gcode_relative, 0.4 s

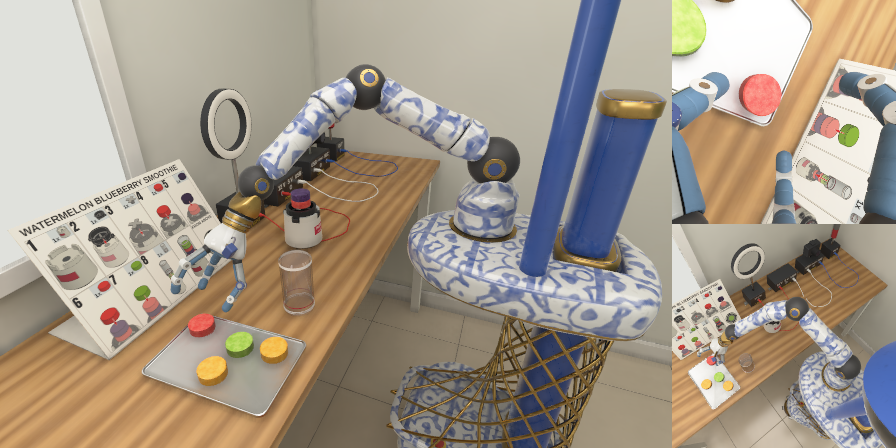R 545 470 91, 22 59 -77, 94 7 32, 103, tips 0 -59 147, 52 30 147, -51 30 147. Base. Camera 2 920 585, 40 -79 -47, -90 -44 -3

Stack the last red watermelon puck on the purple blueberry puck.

G91 G1 X10.7 Y26.4 Z-35.9 A0.0 B0.0 C0.0 S71.2
M100 (thumb) 0.0 6.1 0.0
M100 (index) -11.8 -7.1 0.0
M100 (middle) 11.8 -7.1 0.0
